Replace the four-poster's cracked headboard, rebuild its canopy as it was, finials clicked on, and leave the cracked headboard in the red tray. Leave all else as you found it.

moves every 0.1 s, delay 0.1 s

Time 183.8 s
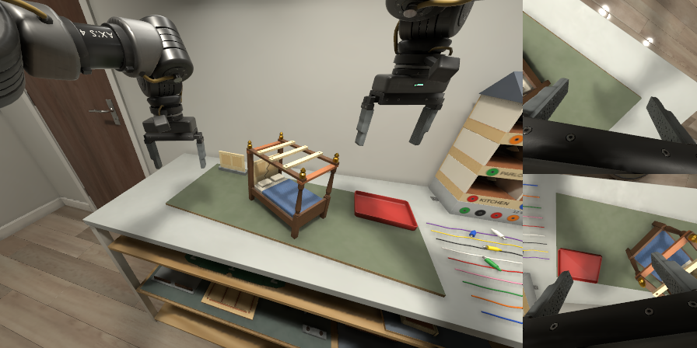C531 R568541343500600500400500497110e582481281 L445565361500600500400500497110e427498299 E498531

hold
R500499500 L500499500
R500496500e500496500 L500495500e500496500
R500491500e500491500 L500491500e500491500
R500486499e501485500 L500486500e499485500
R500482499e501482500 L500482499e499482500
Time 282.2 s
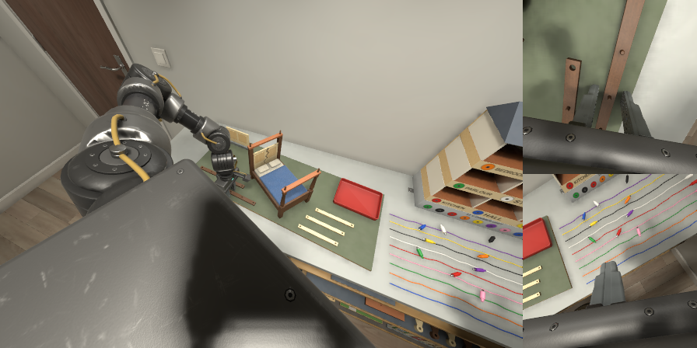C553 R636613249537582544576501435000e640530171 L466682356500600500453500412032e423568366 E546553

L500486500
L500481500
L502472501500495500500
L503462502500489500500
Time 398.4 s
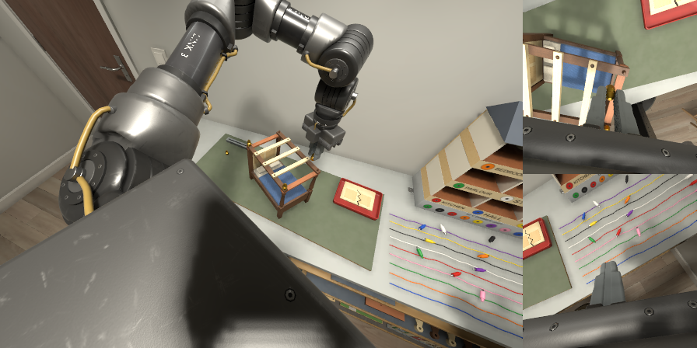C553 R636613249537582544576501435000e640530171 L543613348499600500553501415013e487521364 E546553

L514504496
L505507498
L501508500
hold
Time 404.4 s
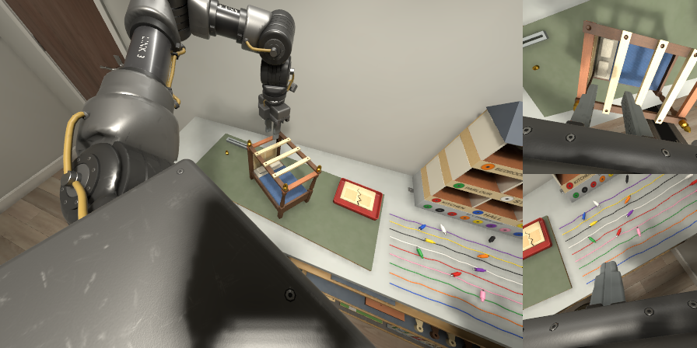C553 R636613249537582544576501435000e640530171 L507613377500600499553500415035e450525370 E546553

L456518534
L459530531
L463539528
L465544526
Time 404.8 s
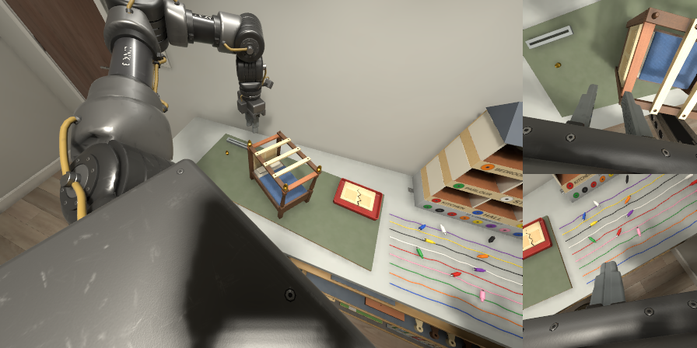C553 R636613249537582544576501435000e640530171 L489620390499600499553500415035e436531369 E546553

L467546525e486532501
L468547524e485533500
L468547524e488534500
L468547524
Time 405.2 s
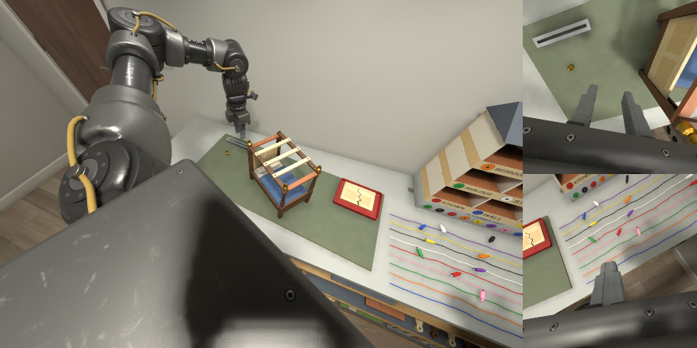C553 R636613249537582544576501435000e640530171 L476637400499600499553500415035e431543369 E546553

L469546524
L470546524e503528501
Re500498502 L470546523e505529501
L473545520501500499500e509528501
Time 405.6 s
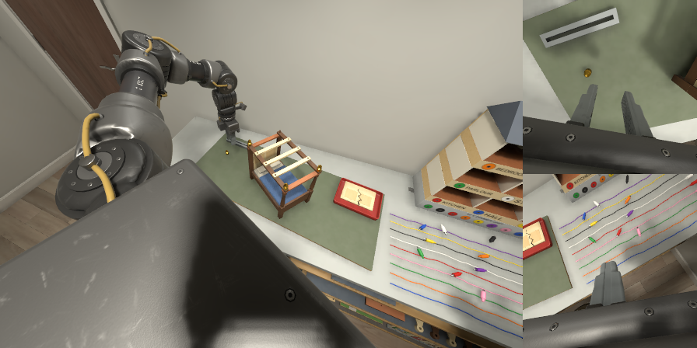C553 R636612249537582544576501435000e640529171 L463654409499600499553500415035e431552370 E546553

L480536515
L488527509
L497513504
hold
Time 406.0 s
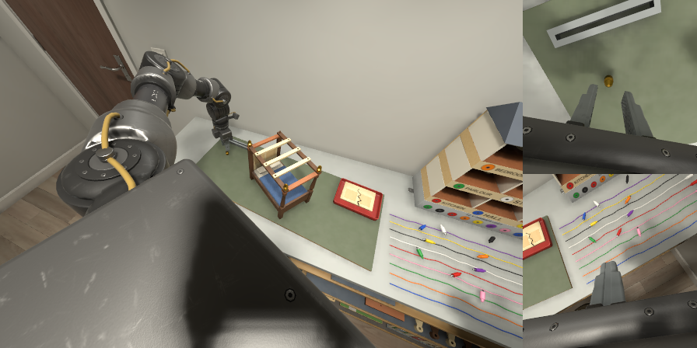C553 R636613249537582544576501435000e641529171 L455670415500600499553500415035e435563370 E546553

hold
hold
hold
L500508500
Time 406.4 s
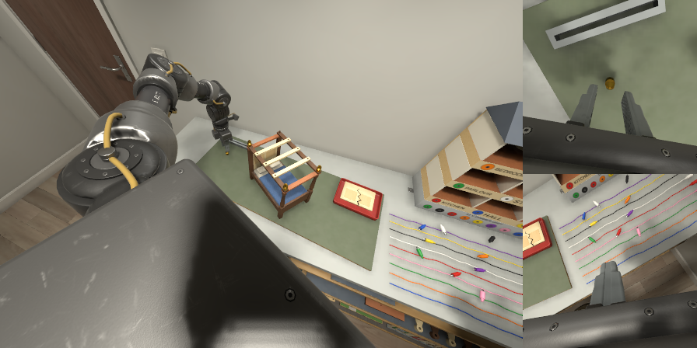C553 R636613249537582544576501435000e640529171 L455671416500600500553500415035e435564370 E546553

L500516500
L500520499
L501518500
L500511500
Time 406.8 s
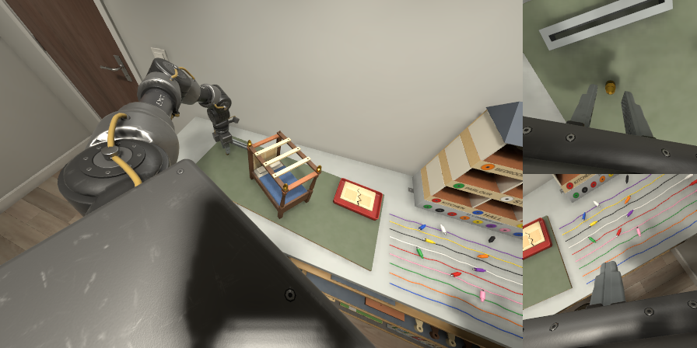C553 R636613249537582544576501435000e640529171 L455676416500600500553500415035e437567370 E546553

hold
hold
L500499499501500500465
hold
